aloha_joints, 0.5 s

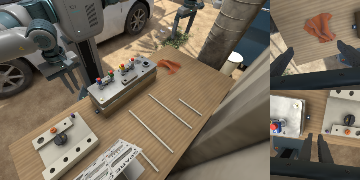R joints 95 60 -83 126 99 -98 67, 472 -301 1023, -1 0 -100, 0 -100 0, 16. L joints 101 68 -90 105 97 -99 27, 544 448 1039, 0 0 -100, -18 -98 0, 128. Torso joints 691. Base. Camera 918 -356 1482, -43 43 -79, 70 72 1
[1.764, 1.186, -1.564, 1.835, 1.687, -1.728, 0.476, 1.00, 1.661, 1.050, -1.445, 2.207, 1.731, -1.712, 1.173, 0.12, 0.691, 0.000, 0.000, 0.000]

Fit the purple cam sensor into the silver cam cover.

[1.764, 1.185, -1.564, 1.835, 1.687, -1.729, 0.476, 1.00, 1.436, 1.231, -1.565, 2.258, 1.462, -1.510, 1.033, 0.20, 0.690, 0.000, 0.000, 0.000]
